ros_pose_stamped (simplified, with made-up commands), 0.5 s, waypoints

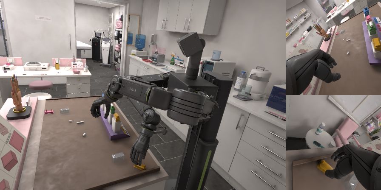R 339 233 894, 0 0 -100, 59 81 0, 35, tips 13 16 105, 18 63 105, 4 63 105, -11 64 103, -23 66 92. L 523 119 1068, 0 0 -100, -82 58 0, 24, tips 12 -21 105, 18 -57 105, 3 -58 106, -10 -58 102, -23 -60 92. Base. Camera 501 832 1452, -21 -91 -35, -98 18 10
right_pose: {position: {x: 0.3388, y: 0.2329, z: 0.8940}, orientation: {x: 0.311, y: 0.950, z: -0.001, w: 0.000}}
right_gripper: {position: 0.0351}
right_thumb: {thumb_x: 0.0126, thumb_y: 0.0156, thumb_z: 0.1047}
right_index: {index_x: 0.0178, index_y: 0.0631, index_z: 0.1053}
right_middle: {middle_x: 0.0035, middle_y: 0.0635, middle_z: 0.1052}
right_ring: {ring_x: -0.0106, ring_y: 0.0639, ring_z: 0.1025}
right_little: {little_x: -0.0233, little_y: 0.0657, little_z: 0.0921}
left_pose: {position: {x: 0.5228, y: 0.1188, z: 1.0677}, orientation: {x: -0.461, y: 0.887, z: -0.001, w: 0.001}}
left_gripper: {position: 0.0241}
left_thumb: {thumb_x: 0.0125, thumb_y: -0.0207, thumb_z: 0.1046}
left_index: {index_x: 0.0179, index_y: -0.0572, index_z: 0.1053}
left_middle: {middle_x: 0.0028, middle_y: -0.0576, middle_z: 0.1058}
left_ring: {ring_x: -0.0103, ring_y: -0.0578, ring_z: 0.1022}
left_little: {little_x: -0.0229, little_y: -0.0599, little_z: 0.0920}
base: {forward: 0.0000, left: 0.0000, turn_left: 0.000}

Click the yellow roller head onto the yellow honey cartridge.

right_pose: {position: {x: 0.3388, y: 0.2316, z: 0.8643}, orientation: {x: 0.312, y: 0.950, z: -0.001, w: -0.002}}
right_gripper: {position: 0.0211}
right_thumb: {thumb_x: 0.0127, thumb_y: 0.0235, thumb_z: 0.1048}
right_index: {index_x: 0.0178, index_y: 0.0556, index_z: 0.1053}
right_middle: {middle_x: 0.0035, middle_y: 0.0555, middle_z: 0.1052}
right_ring: {ring_x: -0.0106, ring_y: 0.0553, ring_z: 0.1026}
right_little: {little_x: -0.0234, little_y: 0.0567, little_z: 0.0921}
left_pose: {position: {x: 0.5228, y: 0.1188, z: 1.0675}, orientation: {x: -0.461, y: 0.887, z: -0.001, w: 0.001}}
left_gripper: {position: 0.0245}
left_index: {index_x: 0.0179, index_y: -0.0571, index_z: 0.1053}
left_middle: {middle_x: 0.0028, middle_y: -0.0568, middle_z: 0.1058}
left_ring: {ring_x: -0.0103, ring_y: -0.0582, ring_z: 0.1021}
left_little: {little_x: -0.0226, little_y: -0.0600, little_z: 0.0920}
base: {forward: 0.0000, left: -0.0001, turn_left: 0.000}
